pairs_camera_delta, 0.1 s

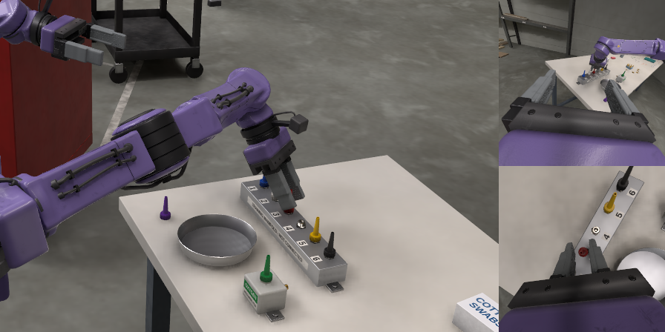R 77 58 1511, 41 89 21, -43 39 -81, 28. L -275 -229 1621, 94 29 -17, -29 43 -86, 94. Camera 819, 8 -88 -47

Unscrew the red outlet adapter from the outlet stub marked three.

R: position x=-1 y=+8 z=+4 rotation rx=+0.1 ry=-0.1 rz=+0.0 | L: position x=+0 y=+0 z=+0
